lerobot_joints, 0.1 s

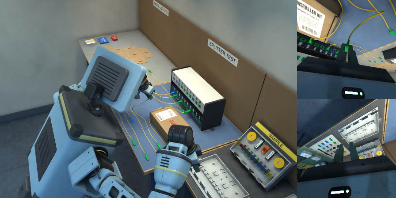R joints 157 75 -84 114 -85 108 -125, 449 -417 271, 37 -10 -92, 29 96 1, 19. L joints 139 48 -88 119 -102 99 -88, 527 242 149, 40 19 -89, -42 91 1, 11. Torso joints 295. Base. Camera -5 -982 1149, 31 73 -61, 92 -39 0
{"right_j1.pos": 157.4, "right_j2.pos": 75.0, "right_j3.pos": -83.5, "right_j4.pos": 114.1, "right_j5.pos": -84.6, "right_j6.pos": 108.5, "right_j7.pos": -124.8, "right_grip.pos": 18, "left_j1.pos": 139.1, "left_j2.pos": 48.3, "left_j3.pos": -88.4, "left_j4.pos": 118.6, "left_j5.pos": -101.9, "left_j6.pos": 98.7, "left_j7.pos": -87.8, "left_grip.pos": 10, "t1.pos": 295.1, "forward.pos": 0.0, "left.pos": 0.0, "turn_left.pos": 0.0}

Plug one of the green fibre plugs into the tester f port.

{"right_j1.pos": 157.4, "right_j2.pos": 75.0, "right_j3.pos": -83.5, "right_j4.pos": 114.1, "right_j5.pos": -84.6, "right_j6.pos": 108.4, "right_j7.pos": -124.8, "right_grip.pos": 18, "left_j1.pos": 137.4, "left_j2.pos": 43.6, "left_j3.pos": -87.9, "left_j4.pos": 114.1, "left_j5.pos": -103.3, "left_j6.pos": 94.5, "left_j7.pos": -96.1, "left_grip.pos": 0, "t1.pos": 295.1, "forward.pos": 0.0, "left.pos": 0.0, "turn_left.pos": 0.0}
